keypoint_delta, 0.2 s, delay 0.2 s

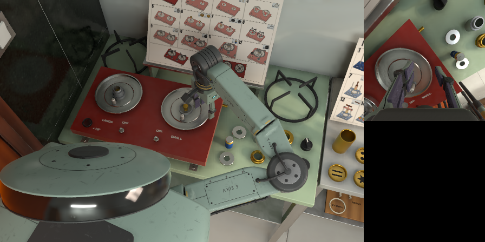R 27 1041 640, 0 100 0, 58 0 -82, 50. Base. Camera 1918, -4 87 49, 100 5 0

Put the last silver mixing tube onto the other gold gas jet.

R595516470501500500501500500 B500500500
